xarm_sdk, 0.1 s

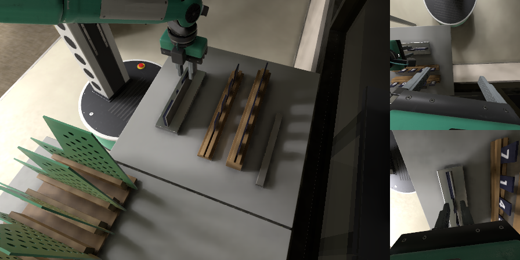R 506 -93 80, -1 1 -100, 98 22 -1, 24. L 482 138 318, 0 0 -100, 0 100 0, 110. Camera 808 -466 593, -30 39 -87, 83 56 -3
right.set_servo_cartesian([506.4, -93.0, 80.2, -179.4, -0.8, 102.7])
right.set_gripper_position(184)
left.set_servo_cartesian([481.6, 138.4, 318.0, 180.0, -0.1, -180.0])
left.set_gripper_position(850)

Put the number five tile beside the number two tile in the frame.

right.set_servo_cartesian([514.3, -92.7, 103.0, -179.4, -0.8, 102.7])
left.set_servo_cartesian([481.6, 138.1, 318.0, 180.0, -0.1, -180.0])
